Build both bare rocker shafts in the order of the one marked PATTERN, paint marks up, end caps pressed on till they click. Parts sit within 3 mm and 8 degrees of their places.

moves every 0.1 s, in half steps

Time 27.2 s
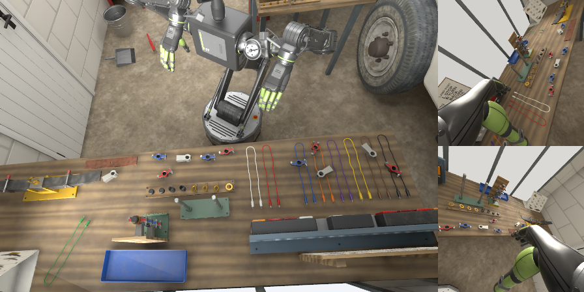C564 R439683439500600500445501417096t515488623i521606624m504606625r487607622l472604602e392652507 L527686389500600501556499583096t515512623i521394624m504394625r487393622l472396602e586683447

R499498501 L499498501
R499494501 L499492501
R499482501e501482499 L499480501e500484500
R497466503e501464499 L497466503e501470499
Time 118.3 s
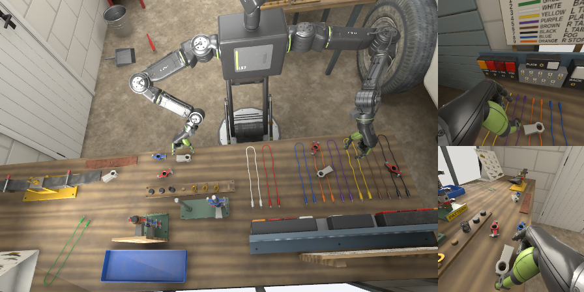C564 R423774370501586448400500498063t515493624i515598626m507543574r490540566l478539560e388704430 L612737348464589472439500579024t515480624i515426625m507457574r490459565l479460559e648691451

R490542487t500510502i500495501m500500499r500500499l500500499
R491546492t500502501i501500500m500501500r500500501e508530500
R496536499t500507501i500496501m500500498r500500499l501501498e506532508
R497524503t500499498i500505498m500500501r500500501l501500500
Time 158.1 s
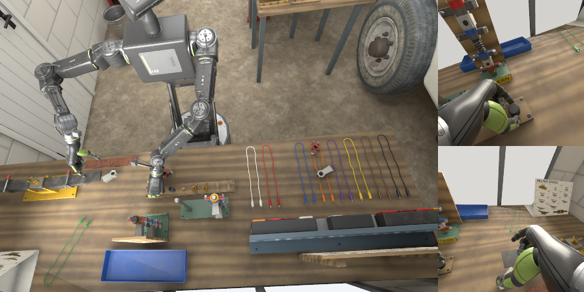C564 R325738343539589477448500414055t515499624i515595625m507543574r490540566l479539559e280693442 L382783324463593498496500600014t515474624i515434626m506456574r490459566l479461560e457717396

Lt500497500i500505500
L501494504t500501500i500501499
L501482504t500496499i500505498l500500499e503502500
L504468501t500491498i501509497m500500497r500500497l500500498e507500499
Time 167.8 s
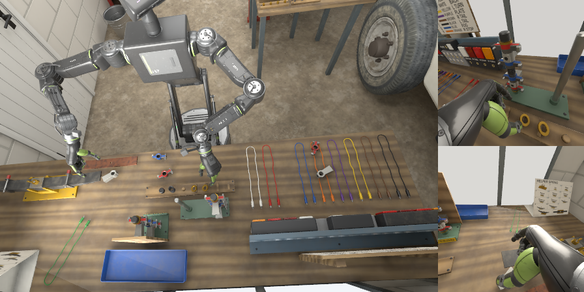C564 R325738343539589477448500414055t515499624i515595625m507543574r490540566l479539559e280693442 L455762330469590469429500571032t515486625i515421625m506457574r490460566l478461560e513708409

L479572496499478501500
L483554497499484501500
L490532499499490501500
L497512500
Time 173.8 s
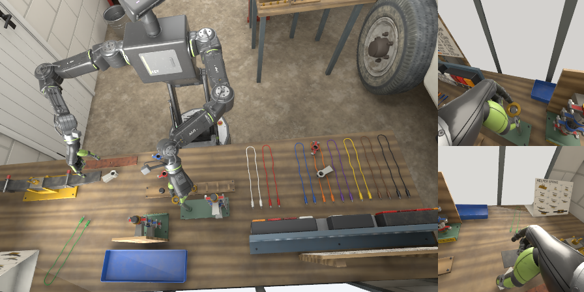C564 R325738343539589477448500414055t515499624i515595625m507543574r490540566l479539559e280693443 L432727301467589469432500573016t515475624i515432626m507455563r490458556l478458551e483691393

L504504501
L503504503
hold
hold
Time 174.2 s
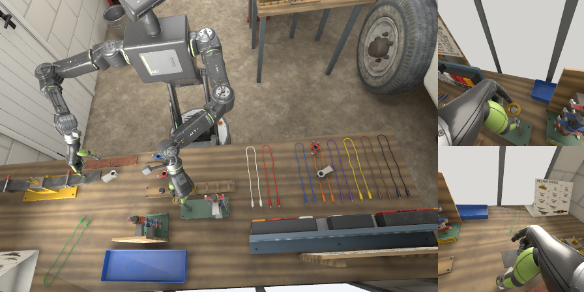C564 R325738343539589477448500414055t515499624i515595625m507543574r490540566l479539559e280693443 L432728301467589469432500573016t515475624i515432626m507455563r490458556l478458551e483692393

hold
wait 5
L503498506
hold
L503502503
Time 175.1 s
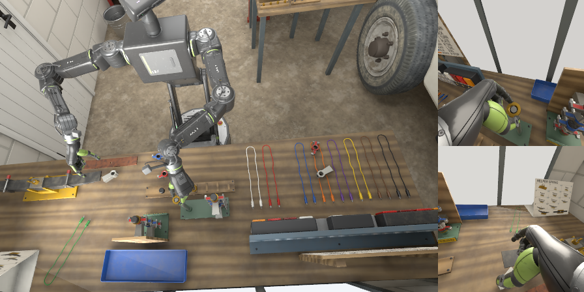C564 R325738343539589477448500414055t515499624i515595625m507543574r490540566l479539559e280693443 L432728302467589469432500573016t515475624i515432626m507455563r490458556l478458551e483692393

L503504503
hold
hold
hold
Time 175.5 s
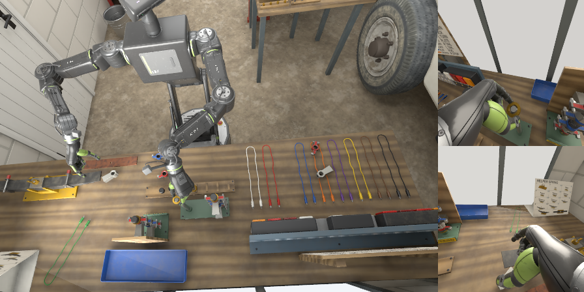C564 R325738343539589477448500414055t515499624i515595625m507543574r490540566l479539559e280693443 L432728302467589469432500573016t515475624i515432626m507455563r490458556l478458551e483692393

L503498503
hold
L501496501t499489498i502512497
hold
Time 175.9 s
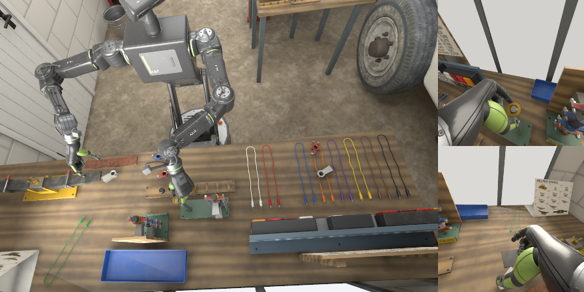C564 R325738343539589477448500414055t515499624i515595625m507543574r490540566l479539559e280693443 L432728301467589469432500573017t514475625i515433626m507455563r490458556l478458551e483692393

L503498503500502500500
L503498503
hold
hold
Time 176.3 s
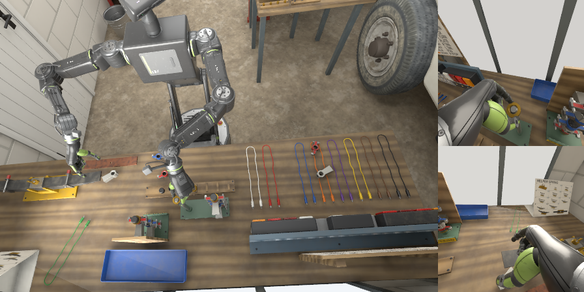C564 R325738343539589477448500414055t515499624i515595625m507543574r490540566l479539559e280693442 L432728301466589470432500574017t514476625i515433625m507455563r490458556l478458551e483692393

L503506503
L501518501e497502500
L501538501
L503552503
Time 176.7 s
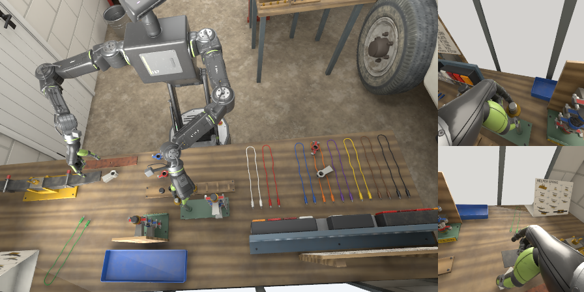C564 R325738343539589477448500414055t515499624i515595625m507543574r490540566l479539559e280694443 L432735301466589470432500574017t513476625i515433625m507455563r490458556l478458551e483693393

L503570503
L503582503
L503586503t502488497i502511497
L503584503e483542503
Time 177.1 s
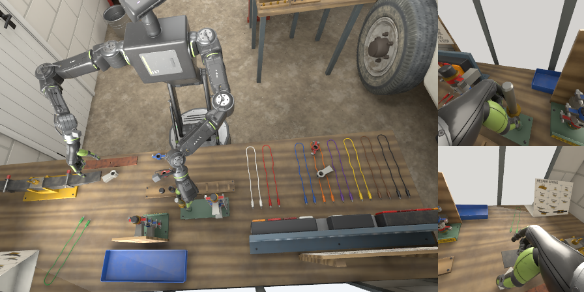C564 R325738343539589477448500414055t515499624i515595625m507543574r490540566l479539559e280693443 L432753301466589470432500574017t514476625i515433625m507455563r490458556l478458551e482703394

L503584503e480534503
L503584503
L503586503
L501580501
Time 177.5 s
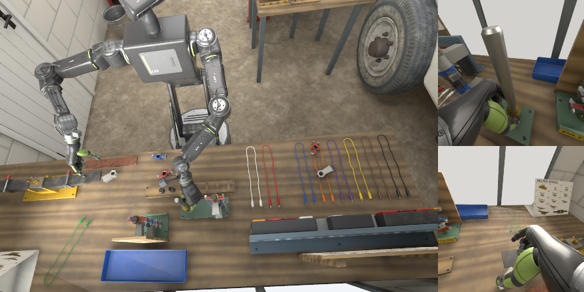C564 R325738343539589477448500414055t515499624i515595625m507543574r490540566l479539559e280693442 L432772301466589470433499574017t514476624i516433625m507455563r490458556l478458551e478712395

L503560503
L501540504t501491498i501507498
L501520504t500497500i500503500
L501506501t500501500i500499500
